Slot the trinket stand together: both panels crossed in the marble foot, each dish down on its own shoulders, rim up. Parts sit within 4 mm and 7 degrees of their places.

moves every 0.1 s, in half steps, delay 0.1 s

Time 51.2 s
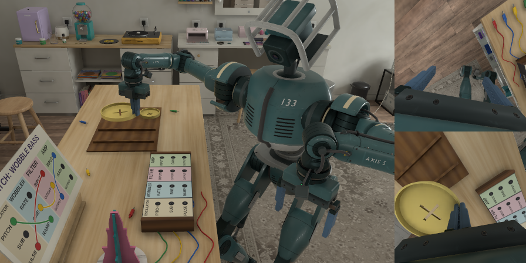C529 R447650549501600500595500468001e490614607 L566643396500600499428500569110e639603389

R541470400500462500500
R541470400500462500500
R539472399498462499500
R535472398498462499500
R529476396500464500500
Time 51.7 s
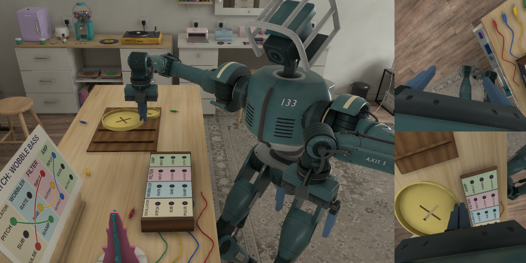C529 R458642522501600500600499503001e473613590 L566643396500600499428500569110e639603389

R526478394500464500500
R523482394498464499500e458474400
R520484392498464499500e469460406
R514486390499464502500e479448406
R509490389499466502500e489442406
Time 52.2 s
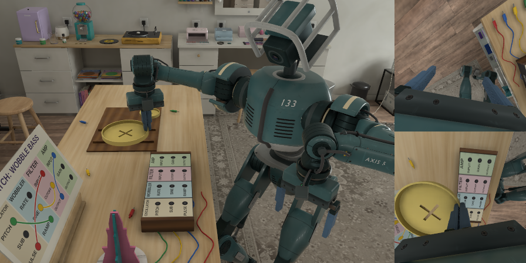C529 R464636494502600501594498535001e459609563 L566643396500600499428500569110e639603389

R504494390497468500500e498444410
R499494389497468500500e503458404
R495498388499468502500
R492500388499470502500
R492502388497472500500
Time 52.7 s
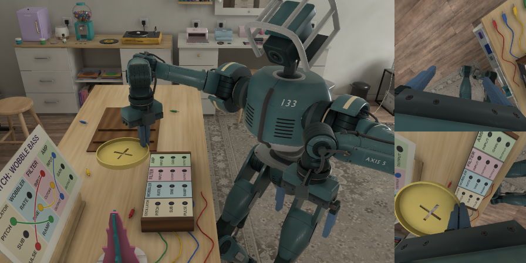C529 R465635465501600501579499562001e458597537 L566643396500600499428500569110e639603389

R491502390497472500500
R489502389497474500500
R490504394499476502500
R492510406499480502500
R492518421499484502500
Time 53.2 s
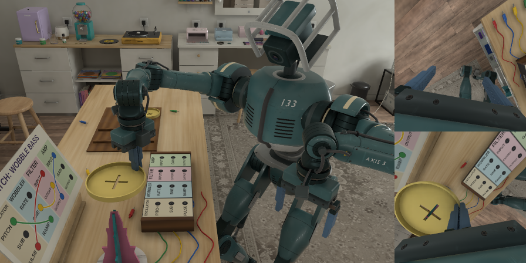C529 R464635436501600501561498579001e466596508 L566643396500600499428500569110e639603389

R493528450497490500500
R494534475
R493522492
R497508498500500500500
hold
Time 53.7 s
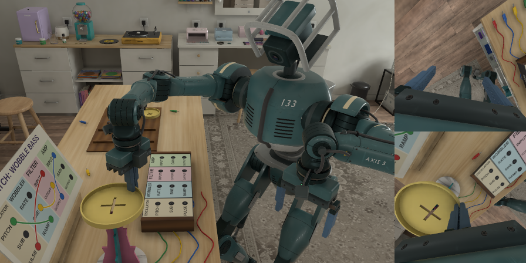C529 R462641424501600500554499584001e473599497 L566643396500600499428500569110e639603389

hold
hold
R500500500
R500504500
R500512503
R499516504
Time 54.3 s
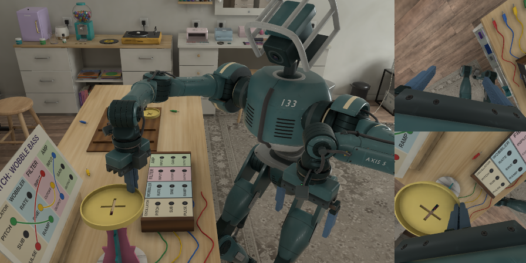C529 R462642424501600501554499584001e473599496 L566643396500600500428500569110e639603389

R499514502
R500510500
R500508500
R500508500
R500510500
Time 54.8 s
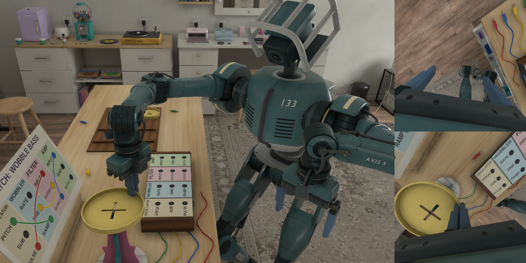C529 R462645424501600501554499584001e472601497 L566643396500600500428500569110e639603389

R500510500
R499512502
R499512502500500500500
hold
R500504500
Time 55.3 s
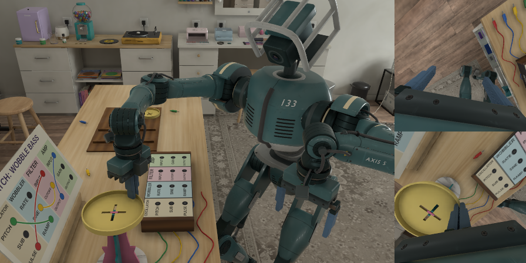C529 R462647424501600499554500584001e471602498 L566643396500600500428500569110e639603389

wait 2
R500520500
R500540500503500500500
R500556500
R502564501
R502570501
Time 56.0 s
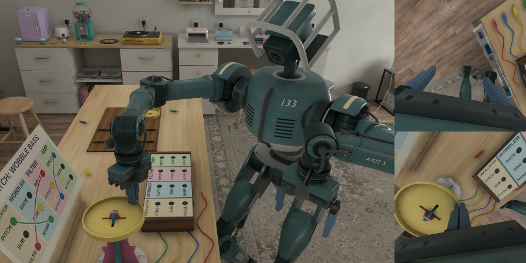C529 R462653424500600500554500584001e470605498 L566643396500600499428500569110e639603389

R502572501
R502570501
R502566501
R502556501
R502542501
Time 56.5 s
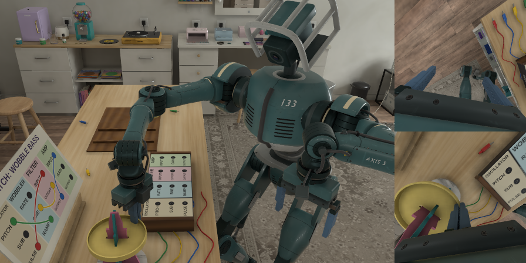C529 R462670424500600500554500584001e469613498 L566643396500600499428500569110e639603389

R502526501
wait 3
R500504500
hold
hold
R502500501
R502498501503500500512
